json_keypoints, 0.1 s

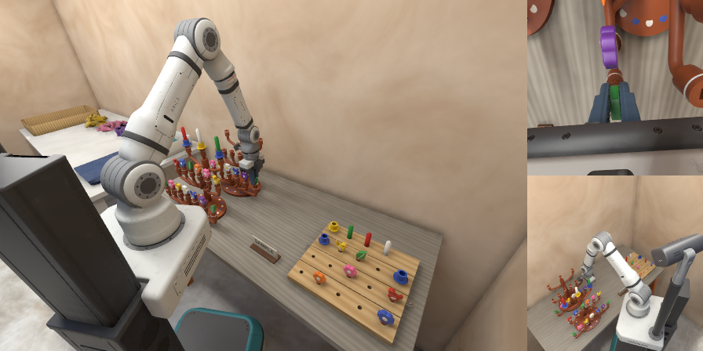R 487 -178 99, 1 -1 -100, 89 -46 1, 11. Base. Camera -350 -426 667, 82 20 -53, 19 -98 -8
{"arm": {"points": [486.6, -177.2, 218.7, 473.4, -170.6, 98.6, 501.2, -185.1, 98.9]}, "base": [0.0, 0.0, 0.000]}

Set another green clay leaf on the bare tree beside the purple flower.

{"arm": {"points": [486.7, -177.1, 211.5, 478.4, -173.1, 91.4, 496.5, -182.5, 91.6]}}
